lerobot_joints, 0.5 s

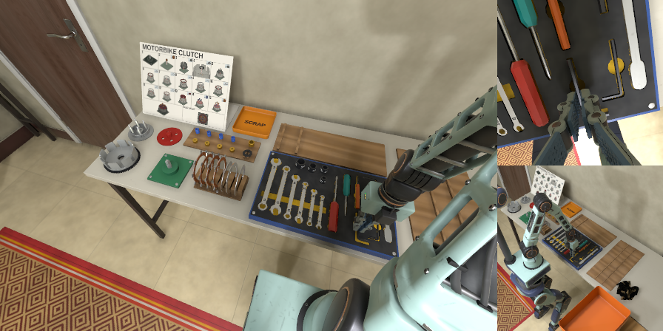R joints 17 21 1 139 -2 20 -14, 329 -88 54, 0 0 -100, -1 -100 0, 5. Torso joints 351. Base. Camera -9 157 679, 58 18 -80, 30 -96 0
{"j1.pos": 17.2, "j2.pos": 20.7, "j3.pos": 1.1, "j4.pos": 139.1, "j5.pos": -1.8, "j6.pos": 20.2, "j7.pos": -14.2, "grip.pos": 4, "t1.pos": 351.1, "forward.pos": 0.0, "left.pos": 0.0, "turn_left.pos": 0.0}

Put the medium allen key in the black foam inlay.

{"j1.pos": 17.2, "j2.pos": 22.4, "j3.pos": 1.0, "j4.pos": 138.9, "j5.pos": -1.9, "j6.pos": 18.8, "j7.pos": -14.1, "grip.pos": 15, "t1.pos": 351.1, "forward.pos": 0.1, "left.pos": -0.1, "turn_left.pos": 0.0}
